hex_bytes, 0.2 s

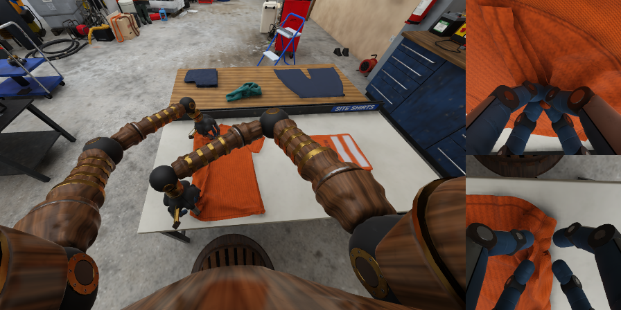R -196 716 215, 5 100 1, -78 4 63, 40, tips 0 -29 179, 30 0 179, 0 30 179, -30 0 179. L -114 763 675, 42 91 4, -90 42 -9, 2, tips 0 9 180, 11 1 180, -1 -13 180, -15 -1 180. Base. Head -5 55. Camera 806, 0 82 57, 100 0 0

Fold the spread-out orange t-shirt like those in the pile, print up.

85E7FB7DA7A88587FECB5800800800800800800800800800800800800800800800800800800FFF800800800800800800800800800800800800800800800800800
